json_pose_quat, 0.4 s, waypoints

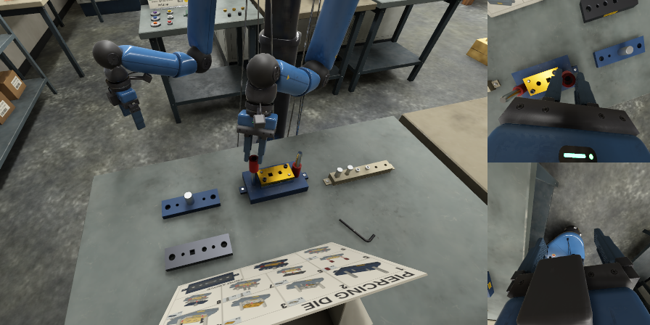R 428 -416 117, 6 -4 -100, -50 -87 0, 94. L 529 53 160, 38 1 -92, 4 -100 1, 27. Base. Camera 935 155 645, -60 -20 -77, -28 96 -3
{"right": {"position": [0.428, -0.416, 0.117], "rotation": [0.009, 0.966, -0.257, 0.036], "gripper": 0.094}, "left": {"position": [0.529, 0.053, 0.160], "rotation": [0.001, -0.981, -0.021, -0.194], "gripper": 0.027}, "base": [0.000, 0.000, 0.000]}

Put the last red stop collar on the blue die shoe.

{"left": {"position": [0.528, 0.053, 0.125], "rotation": [0.001, -0.981, -0.017, -0.195], "gripper": 0.000}}
